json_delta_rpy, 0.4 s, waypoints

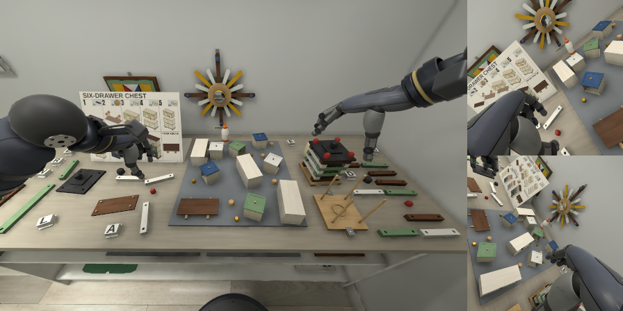R 420 -250 281, 0 0 -100, 82 58 0, 96, tips 15 -12 123, 21 106 124, 4 106 125, -13 107 122, -28 104 102. L 439 239 191, 0 0 -100, -100 0 0, 30, tips 15 -15 124, 15 -77 125, 6 -44 75, -10 -40 67, -21 -39 59. Base. Head -1 42. Camera 134 -1 497, 75 -1 -66, -1 -100 0

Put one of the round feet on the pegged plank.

{"right": {"position": {"x": 0.1, "y": -0.2, "z": 0.1}, "rotation": {"roll": 0.1, "pitch": 0.0, "yaw": 0.0}, "thumb": {"thumb_x": -0.1, "thumb_y": 0.1, "thumb_z": 0.0}, "ring": {"ring_x": 0.0, "ring_y": -0.1, "ring_z": 0.0}}, "left": {"position": {"x": -4.5, "y": -107.8, "z": -51.9}, "rotation": {"roll": -0.4, "pitch": 0.1, "yaw": 0.5}, "grip": 0.20, "thumb": {"thumb_x": 0.0, "thumb_y": -8.1, "thumb_z": -0.5}, "index": {"index_x": 0.0, "index_y": 7.4, "index_z": -0.5}, "middle": {"middle_x": 0.0, "middle_y": 0.0, "middle_z": -0.6}, "ring": {"ring_x": -0.1, "ring_y": 0.1, "ring_z": -0.2}, "little": {"little_x": 0.3, "little_y": 0.0, "little_z": 0.0}}}
